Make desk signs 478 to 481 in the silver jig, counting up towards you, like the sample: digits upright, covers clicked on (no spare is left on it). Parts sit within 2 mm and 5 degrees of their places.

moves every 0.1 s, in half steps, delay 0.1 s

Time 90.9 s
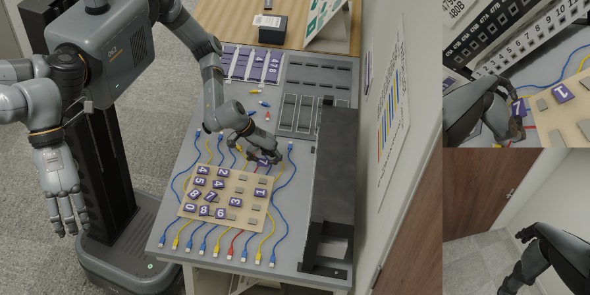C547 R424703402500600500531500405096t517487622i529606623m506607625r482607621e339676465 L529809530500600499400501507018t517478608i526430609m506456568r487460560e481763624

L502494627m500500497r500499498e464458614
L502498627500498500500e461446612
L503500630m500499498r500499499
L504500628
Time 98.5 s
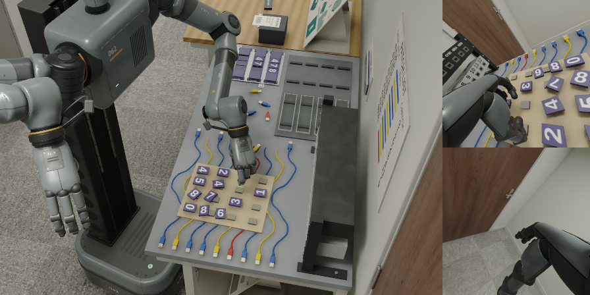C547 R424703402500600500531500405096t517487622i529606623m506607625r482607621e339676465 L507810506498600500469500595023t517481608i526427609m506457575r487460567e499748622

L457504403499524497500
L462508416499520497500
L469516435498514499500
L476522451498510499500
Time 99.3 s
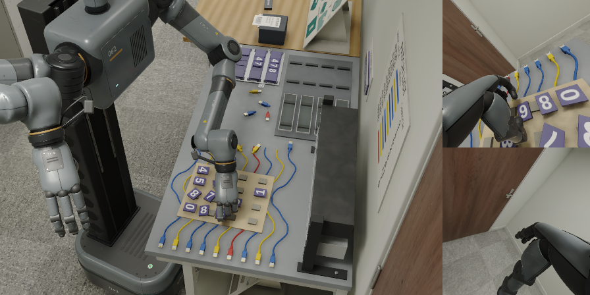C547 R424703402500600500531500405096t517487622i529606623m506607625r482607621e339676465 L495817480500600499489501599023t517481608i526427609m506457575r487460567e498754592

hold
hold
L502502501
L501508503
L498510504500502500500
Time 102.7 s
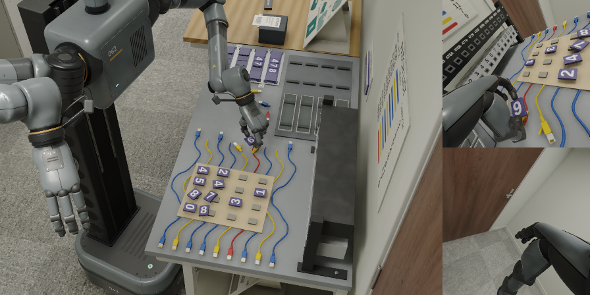C547 R424703402500600500531500405096t517487622i529606623m506607625r482607621e339676465 L522809554500600499434500575019t517478608i526430609m506455564r487458557e483732654

L527500625500470500500
L525502626500470500500
L521502629502470501500
L518500630502472501500
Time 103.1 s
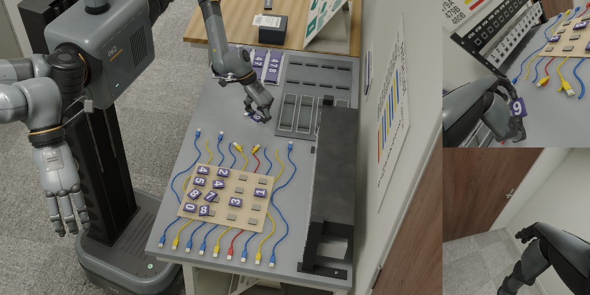C547 R424703402500600500531500405096t517487622i529606623m506607625r482607621e339676465 L527809578499600499420500560019t517478608i526430609m506455564r487458557e476720663

L517500629501472498500
L514502630501470498500
L510502633500470500500
L506502633500470500500
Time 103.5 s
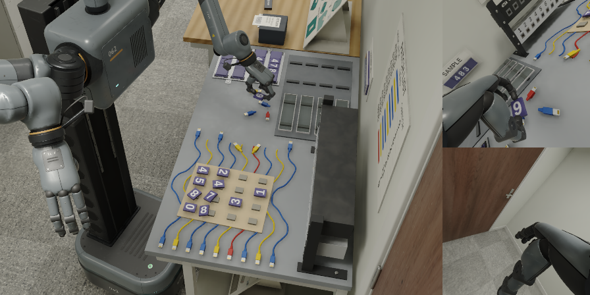C547 R424703402500600500531500405096t517487622i529606623m506607625r482607621e339676465 L530809606500600499409500541019t517478608i526430609m506455564r487458557e466705669

L504502632502470501500
L504502632502468501500
L500504628500470500500e447496510
L497510616501474498500e455506507
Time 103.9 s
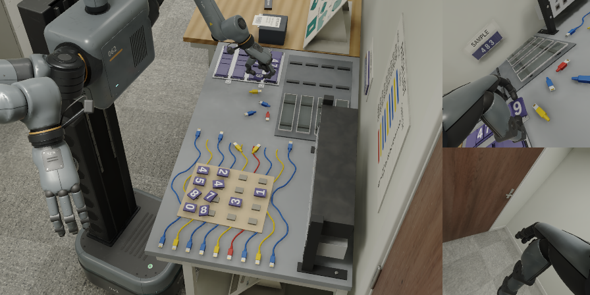C547 R424703402500600500531500405096t517487622i529606623m506607625r482607621e339676465 L531810638499600499402499517019t517478608i526430609m506455564r487458557e450701673

L497516600503476499500e462516506
L497524578502482501500e475526502
L496530556500488500500e482530500
L497532530
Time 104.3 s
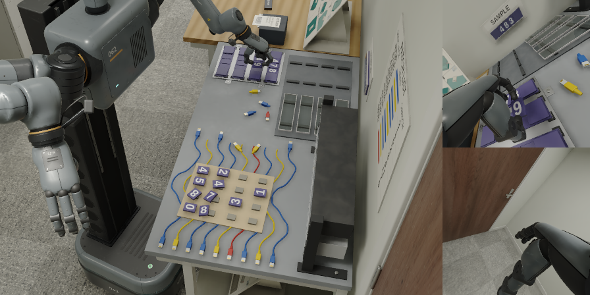C547 R424703402500600500531500405096t517487622i529606623m506607625r482607621e339676465 L531814655499600499400500504019t517478608i526430609m506455564r487458557e445704674

L499528511
L499516502
hold
hold
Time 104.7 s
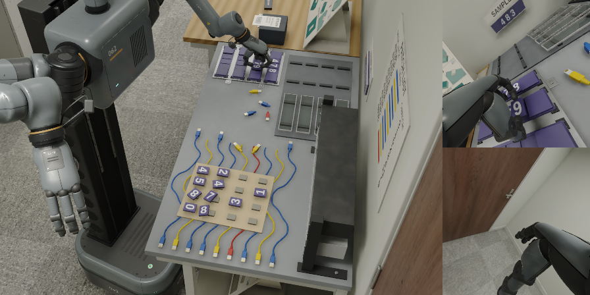C547 R424703402500600500531500405096t517487622i529606623m506607625r482607621e339676465 L530819657500600499400500503019t517478608i526430609m506455564r487458557e443710674

L500500500500498500500
hold
L500500500501500503500
L502502501505502509500
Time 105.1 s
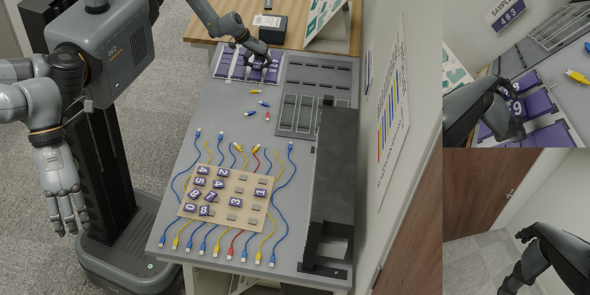C547 R424703402500600500531500405096t517487622i529606623m506607625r482607621e339676465 L530819657499600499400499502019t517478608i526430609m506455564r487458557e444709674

L504504502506502516500
L504506500
L503508499
L498506499
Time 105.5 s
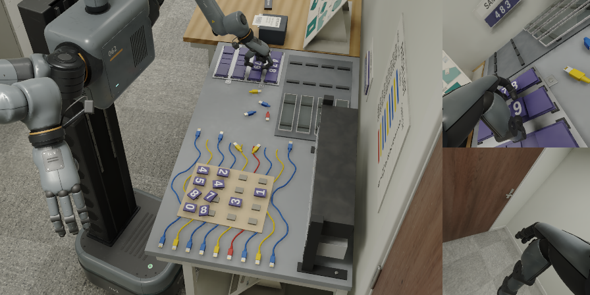C547 R424703402500600500531500405096t517487622i529606623m506607625r482607621e339676465 L531820658492600502400492503019t517478608i526430609m506455564r487458557e452705673

L496504500502500501500
L498504499
L501506498
hold
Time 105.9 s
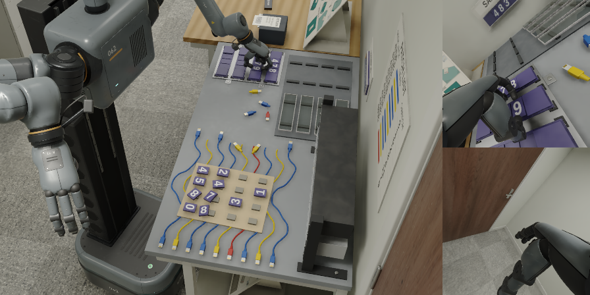C547 R424703402500600500531500405096t517487622i529606623m506607625r482607621e339676465 L530821657491600503400491503019t517478608i526430609m506455564r487458557e453706673

hold
hold
L500500500t501496499i500503500
L500498500t500501500i500501500
Li500499500
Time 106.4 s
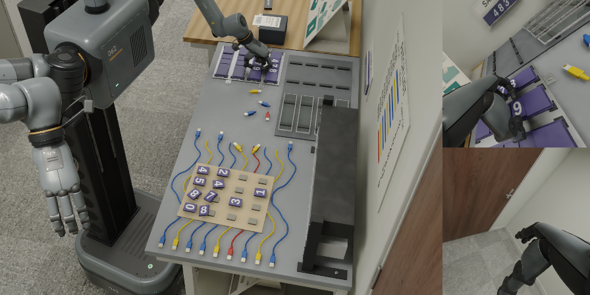C547 R424703402500600500531500405096t517487622i529606623m506607625r482607621e339676465 L530821658491600503400491503019t517479608i526430609m506455564r487458557e452706673

L500496500t500502500i500498500
L499484497t500502500i500497500
L501472489m500500502r500501502
L499464464498500499500m500500506r500501505
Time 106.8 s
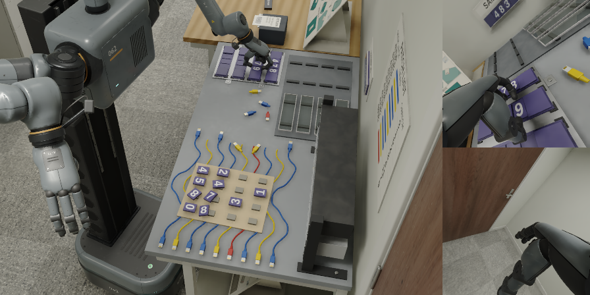C547 R424703402500600500531500405096t517487622i529606623m506607625r482607621e339676465 L530818657491600503400491503023t517481608i526428609m506455564r487458557e453702673

L498464437m500500506r500501505
L495470412m500500506r500501506
L491478392499498497500m500501505r500501505e507502499
L487486381e504532500
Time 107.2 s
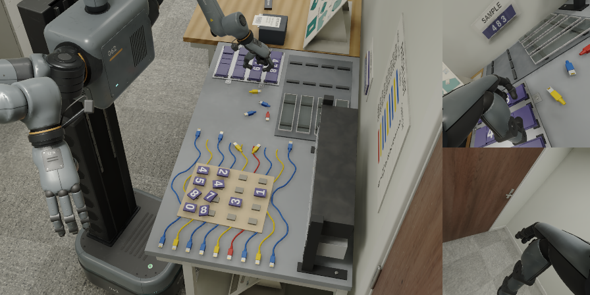C547 R424703402500600500531500405096t517487622i529606623m506607625r482607621e339676465 L529811638493600502400493502023t517481608i526427609m506456572r487460565e455698672

L484494380m500500502e518536500
L478498382499500497500e535538492
Re499500502 L476500381m500500501e531552490
L474500382r500500501e519574491
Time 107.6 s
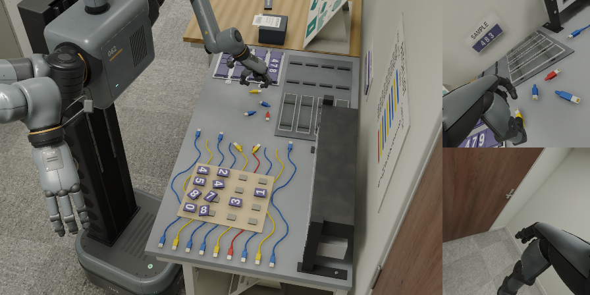C547 R424703402500600500531500405096t517487622i529606623m506607625r482607621e339676465 L524810612494600502400494502023t517481608i526427609m506456574r487460566e460708671

L468500384498500499500e511594485
L463500381499500497500e507610475
L458500383499500497500e506614463
L455500384e507612452
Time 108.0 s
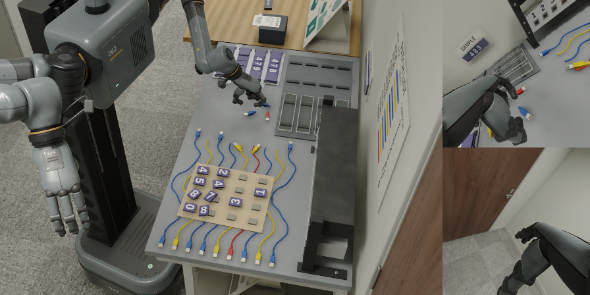C547 R424703402500600500531500405096t517487622i529606623m506607625r482607621e339675465 L516810586496600501400496502023t517481608i526427609m506456575r487460567e462731666

L452502385498500499500e508610440
L449502388e506602430
L445500390498500499500e504594420
L442500393499500497500e502584415
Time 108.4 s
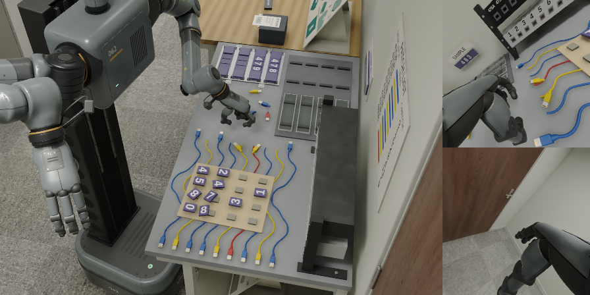C547 R424703402500600500531500405096t517487622i529606623m506607625r482607621e339676465 L507810564497600500400497502023t517481608i526427609m506456575r487460567e464749655

L437500395e499576409
L436500401498500499500e495564407
L436502406498500499500e492554408
L441504415e489542415
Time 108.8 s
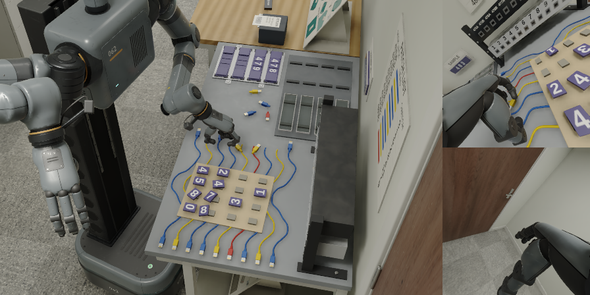C547 R424703402500600500531500405096t517487622i529606623m506607625r482607621e339676465 L493810541499600500400499501023t517481608i526427609m506456575r487460567e464766634

L447506429498500499500e487530428
L456512444
L467518458
L479522475
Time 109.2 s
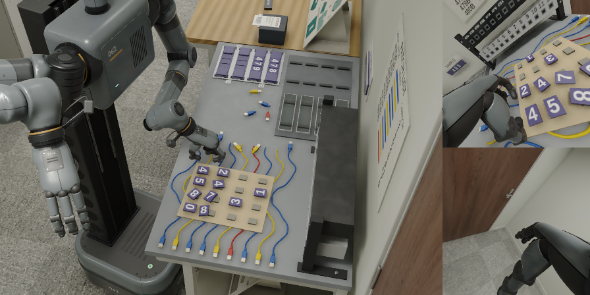C547 R424703402500600500531500405096t517487622i529606623m506607625r482607621e339676465 L481813525499600500400499501023t517481608i526427609m506456575r487460567e460775616

L490520489
L495514496
hold
hold
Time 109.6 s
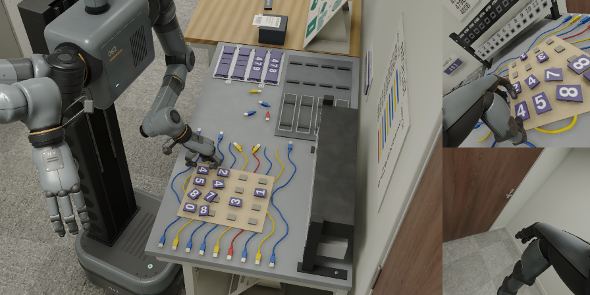C547 R424703402500600500531500405096t517487622i529606623m506607625r482607621e339676465 L480816524499600499400499501023t517481608i526427609m506456575r487460567e459775614

hold
hold
L501508503501500498500
L500518504
L501520503
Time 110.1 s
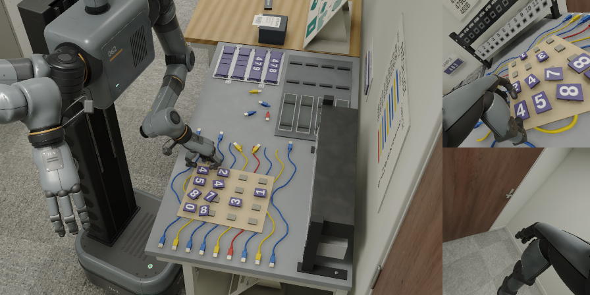C547 R424703402500600500531500405096t517487622i529606623m506607625r482607621e339676465 L480817524500600500400500501023t517481608i526427609m506456575r487460567e459775614

L500514500
L500508500
hold
hold
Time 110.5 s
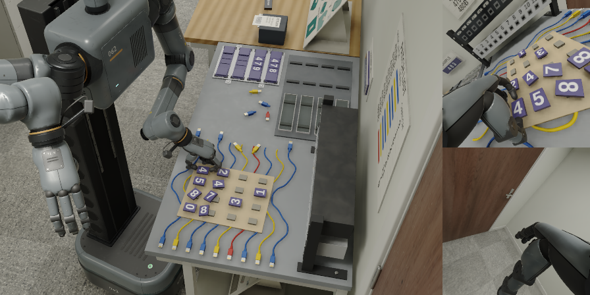C547 R424703402500600500531500405096t517487622i529606623m506607625r482607621e339676465 L480820524500600500400500501023t517481608i526427609m506456575r487460567e459775615

L500502500t501496499i500503500
L498502499t501494499i500505500
Li499505500
Lt500500499i500501499
L500500500502502501500t500498499i500503498m500500498r500499498
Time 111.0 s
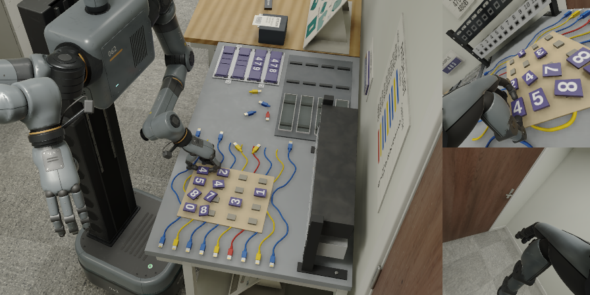C547 R424703402500600500531500405096t517487622i529606623m506607625r482607621e339676465 L480820524500600500400500501019t517479608i526430609m506456575r487460567e459775615

L502496501t501495499i500505498m500500497r500500497
L503480504500500500500m500500497r500500497e508498502
L507466508t501494499i500506499m500500497r500500497e511496505
L527456524t501493498m500500497r500500497e514492522
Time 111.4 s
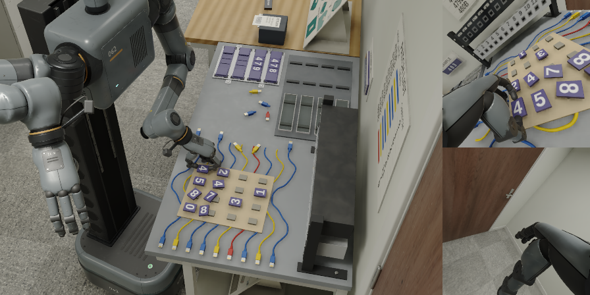C547 R424703402500600500531500405096t517487622i529606623m506607625r482607621e339676465 L480816525500600500400500502018t517478608i526430609m506456571r487460563e460775615

L549454545i500506498m500500497r500500497e520484542
L569466570m500500497r500500497e523472568
L581478587m500500497r500500497e522460585
L585486597e518448594
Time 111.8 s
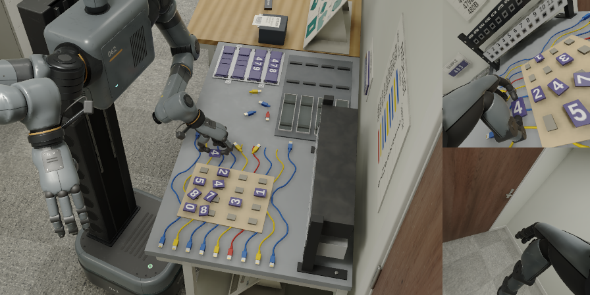C547 R424703402500600500531500405096t517487622i529606623m506607625r482607621e339676465 L495809539499600500400499502018t517478608i526430609m506456567r487460559e465769629

L583492601m500500497r500499498e510438595
L579496605e504430595
L571498608e497420591
L565500612m500499499r500499499e490410586
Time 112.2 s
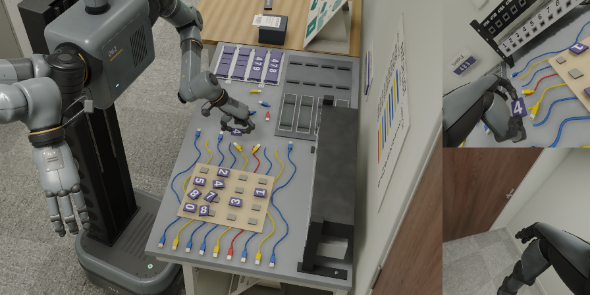C547 R424703402500600500531500405096t517487622i529606623m506607625r482607621e339676465 L512807562499600500400499502018t517478608i526430609m506456564r487459557e466753651

L560500617e487400580
L552500619e485394570
L545498625e480386561
L535498627501498498500e477384549
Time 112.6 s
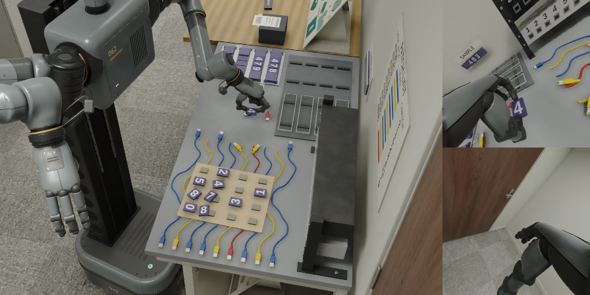C547 R424703402500600500531500405096t517487622i529606623m506607625r482607621e339676465 L524808588499600500400499502018t517478608i526430609m506455564r487458557e462729666

L529498626
L520498627
L512500629
L502502631
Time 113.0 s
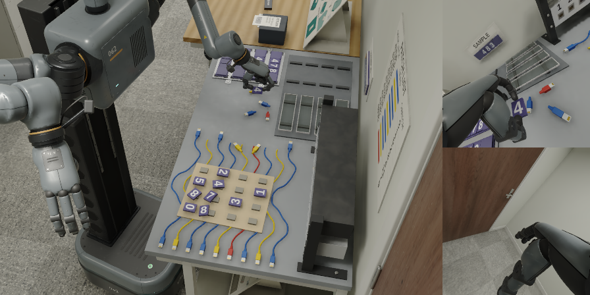C547 R424703402500600500531500405096t517487622i529606623m506607625r482607621e339676465 L528807616500600500400500501018t517478608i526430609m506455564r487458557e455708672

L495500633500500500500e423476514
L487500631e405504509
L479502634e383538500
L473504629e382558489
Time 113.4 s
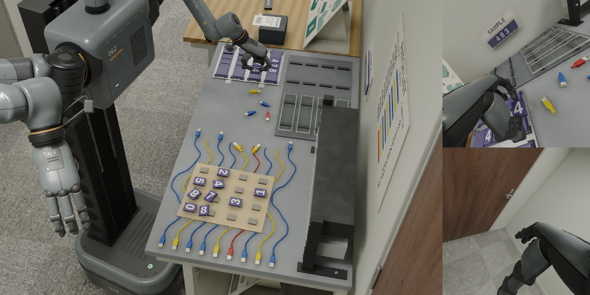C547 R424703402500600500531500405096t517487622i529606623m506607625r482607621e339675465 L527807645500600499400500502018t517478608i526430609m506455564r487458557e434708674

L469508622e405552482
L467514608502500501500e440536483
L470522592e464524487
L475530572e480522491
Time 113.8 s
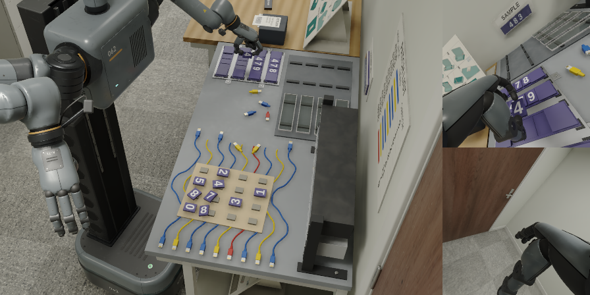C547 R424703402500600500531500405096t517487622i529606623m506607625r482607621e339676465 L520810670500600499400500501018t517478608i526430609m506455564r487458557e419715671

L482536549e493528492
L490536526e493534490
L496530509e497530492
L498516499e500518496
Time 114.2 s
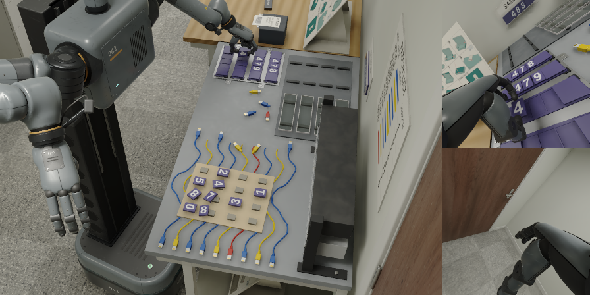C547 R424703402500600500531500405096t517487622i529606623m506607625r482607621e339676465 L517818677501600499400501502018t517478608i526430609m506455564r487458557e418721669

L500506500e501508498
Le498500499
hold
L500500500497500501500
